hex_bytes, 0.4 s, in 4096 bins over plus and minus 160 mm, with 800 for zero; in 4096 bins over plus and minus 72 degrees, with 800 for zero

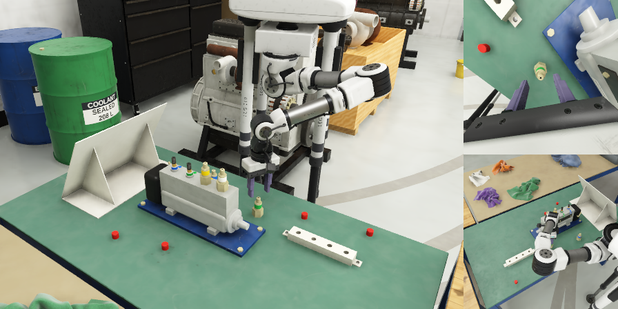R 95 711 1046, -1 100 0, -88 0 -48, 50. Base. Camera 809, 1 48 87, 100 -1 0

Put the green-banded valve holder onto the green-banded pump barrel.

8007FA85F8008008008BD800800800
